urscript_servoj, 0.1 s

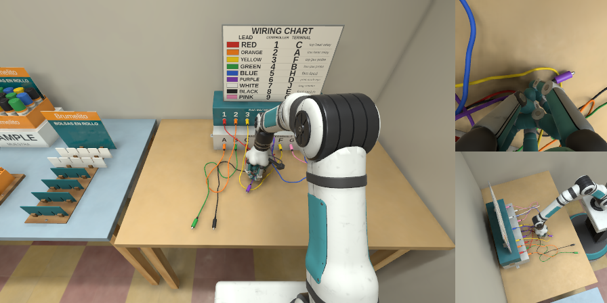R joints -5 33 99 7 56 -78, 575 73 861, -15 8 -99, 19 98 6, 15, tips 0 25 105, 10 -6 148, 4 10 148, 5 -10 125, 23 10 79. Torso joints 608. Base. Head 0 45. Camera 24 187 1557, 71 0 -71, 0 -100 0
servoj([-0.0912, 0.5778, 1.7222, 0.1190, 0.9828, -1.3697])
rq_move(231)
set_thumb([0.000, 0.025, 0.105])
set_index([0.010, -0.006, 0.148])
set_middle([0.004, 0.010, 0.148])
set_ring([0.005, -0.010, 0.125])
set_little([0.023, 0.010, 0.079])
set_torso([0.608])
set_base([0.000, 0.000, 0.0000])
set_head([0.0011, 0.7846])

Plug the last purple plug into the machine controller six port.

servoj([-0.0968, 0.5717, 1.7325, 0.1206, 0.9784, -1.3654])
rq_move(220)
set_thumb([0.000, 0.028, 0.099])
set_index([0.007, -0.002, 0.147])
set_middle([0.005, 0.007, 0.146])
set_ring([0.012, -0.017, 0.113])
set_little([0.021, 0.007, 0.092])
